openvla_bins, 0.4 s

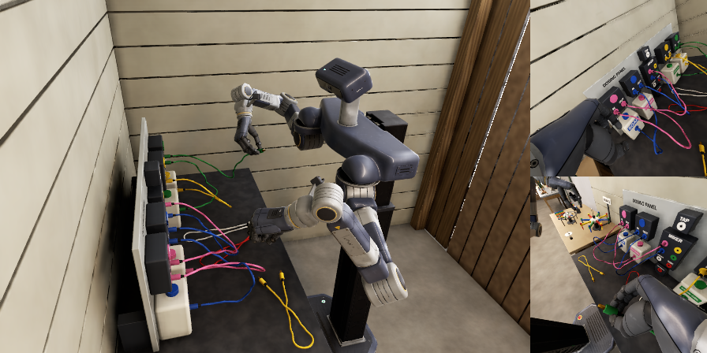R -31 -104 1463, 58 78 24, -59 61 -53, 8, tips 15 33 124, 24 57 126, 7 56 125, -10 43 56, -22 42 51. L -8 160 968, -19 71 67, 95 31 -6, 12, tips 15 -28 124, 16 -66 125, 6 -44 75, -10 -40 66, -21 -39 59. Base. Camera 1014, 2 -86 -51

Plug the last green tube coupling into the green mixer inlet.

128 128 128 128 128 128 0 128 128 128 128 128 128 128 128 128 128 128 128 128 128 128 128 128 128 128 128 128 33 128 128 128 128 128 128 128 128 128 128 128 128 128 128 128 130 160 128
